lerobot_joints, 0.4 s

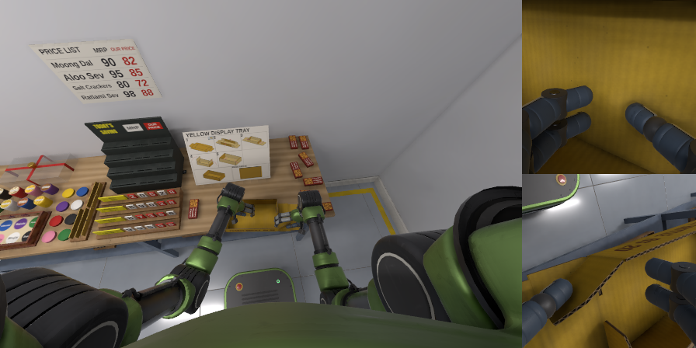R joints 1 -13 102 -2 -96 -84, 355 -144 58, -2 62 -79, 16 78 61, 57, tips 0 -38 145, 12 36 147, -12 36 147. L joints -24 3 82 -12 -89 -72, 440 17 29, -5 -46 -89, 11 88 -46, 26, tips 0 22 145, 12 -21 146, -12 -21 146. Torso joints 774. Base. Camera 97 -10 945, 52 -6 -85, -12 -99 0
{"right_j1.pos": 0.9, "right_j2.pos": -13.2, "right_j3.pos": 101.9, "right_j4.pos": -1.7, "right_j5.pos": -95.5, "right_j6.pos": -84.5, "right_grip.pos": 45, "right_thumb_x.pos": 0.0, "right_thumb_y.pos": -38.0, "right_thumb_z.pos": 145.2, "right_index_x.pos": 11.5, "right_index_y.pos": 36.3, "right_index_z.pos": 146.6, "right_middle_x.pos": -11.5, "right_middle_y.pos": 36.3, "right_middle_z.pos": 146.7, "left_j1.pos": -24.0, "left_j2.pos": 3.5, "left_j3.pos": 81.9, "left_j4.pos": -12.0, "left_j5.pos": -88.8, "left_j6.pos": -72.1, "left_grip.pos": 20, "left_thumb_x.pos": 0.0, "left_thumb_y.pos": 21.8, "left_thumb_z.pos": 145.5, "left_index_x.pos": 11.5, "left_index_y.pos": -21.1, "left_index_z.pos": 146.4, "left_middle_x.pos": -11.5, "left_middle_y.pos": -21.2, "left_middle_z.pos": 146.3, "t1.pos": 774.0, "forward.pos": 0.0, "left.pos": 0.0, "turn_left.pos": 0.0}

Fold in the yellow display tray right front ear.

{"right_j1.pos": -9.8, "right_j2.pos": -12.5, "right_j3.pos": 101.4, "right_j4.pos": -2.3, "right_j5.pos": -85.1, "right_j6.pos": -85.1, "right_grip.pos": 45, "right_thumb_x.pos": 0.0, "right_thumb_y.pos": -37.3, "right_thumb_z.pos": 146.0, "right_index_x.pos": 11.5, "right_index_y.pos": 36.5, "right_index_z.pos": 146.5, "right_middle_x.pos": -11.5, "right_middle_y.pos": 35.6, "right_middle_z.pos": 146.7, "left_j1.pos": -23.8, "left_j2.pos": 3.5, "left_j3.pos": 80.4, "left_j4.pos": -11.8, "left_j5.pos": -87.5, "left_j6.pos": -72.1, "left_grip.pos": 42, "left_thumb_x.pos": 0.0, "left_thumb_y.pos": 48.7, "left_thumb_z.pos": 148.5, "left_index_x.pos": 11.5, "left_index_y.pos": -20.3, "left_index_z.pos": 146.4, "left_middle_x.pos": -11.5, "left_middle_y.pos": -21.1, "left_middle_z.pos": 146.4, "t1.pos": 773.1, "forward.pos": 0.1, "left.pos": 0.1, "turn_left.pos": 0.0}
